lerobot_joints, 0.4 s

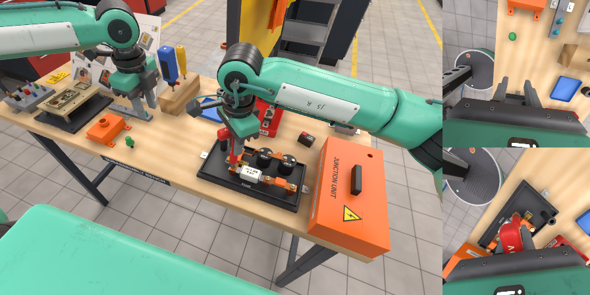R joints 84 5 -81 100 -94 100 140, 465 106 132, 0 0 -100, 71 70 0, 21. L joints 123 68 -119 119 102 -86 -47, 482 355 170, 0 0 -100, 100 -7 0, 34. Torso joints 656. Base. Camera 128 28 543, 60 20 -77, 32 -95 0
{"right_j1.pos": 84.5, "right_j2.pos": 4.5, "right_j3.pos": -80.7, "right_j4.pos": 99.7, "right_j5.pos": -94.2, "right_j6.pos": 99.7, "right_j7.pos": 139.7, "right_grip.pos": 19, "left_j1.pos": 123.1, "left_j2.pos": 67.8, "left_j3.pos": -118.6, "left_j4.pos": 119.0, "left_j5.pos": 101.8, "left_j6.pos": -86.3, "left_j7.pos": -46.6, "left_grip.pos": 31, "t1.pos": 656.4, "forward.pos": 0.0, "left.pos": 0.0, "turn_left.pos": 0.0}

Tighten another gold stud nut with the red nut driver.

{"right_j1.pos": 85.6, "right_j2.pos": 4.6, "right_j3.pos": -81.8, "right_j4.pos": 99.4, "right_j5.pos": -93.1, "right_j6.pos": 98.1, "right_j7.pos": 84.0, "right_grip.pos": 0, "left_j1.pos": 123.1, "left_j2.pos": 67.8, "left_j3.pos": -118.6, "left_j4.pos": 119.0, "left_j5.pos": 101.8, "left_j6.pos": -86.3, "left_j7.pos": -46.6, "left_grip.pos": 31, "t1.pos": 656.4, "forward.pos": 0.0, "left.pos": 0.0, "turn_left.pos": 0.0}
